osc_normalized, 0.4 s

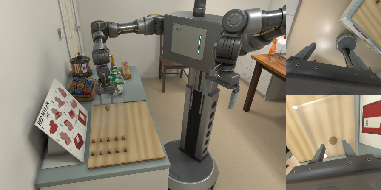R 527 -264 114, 0 0 -100, 83 -56 0, 55. L 408 351 359, 0 0 -100, -19 -98 0, 110. Base. Camera 1099 647 801, -59 -62 -52, -72 70 -1

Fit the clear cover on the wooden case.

[0.000, 0.008, -0.182, 0.000, 0.001, -0.007, 0.17, 0.000, 0.000, 0.000, 0.000, 0.000, 0.000, -1.00, 0.000, 0.000, 0.000]
